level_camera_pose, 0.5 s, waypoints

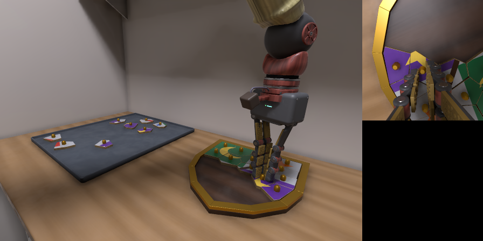R 193 227 369, -1 100 0, -50 0 87, 11. Base. Camera 265, 0 29 96, 100 -1 0
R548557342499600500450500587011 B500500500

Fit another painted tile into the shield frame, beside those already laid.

R548557342500600500450500587024
